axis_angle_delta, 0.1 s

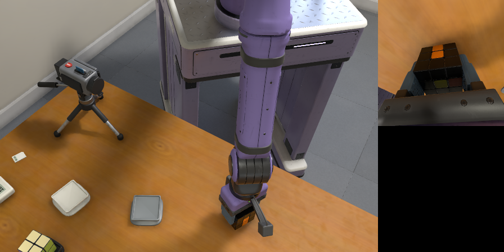R 779 -236 785, 0 0 -100, 33 -94 0, 57. Camera 1165 -444 1584, -63 14 -76, 20 98 1

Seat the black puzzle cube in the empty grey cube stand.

position: 0.0 0.0 1.1; rotation: -0.94 -0.30 -0.15 0.1; gripper: 4.6
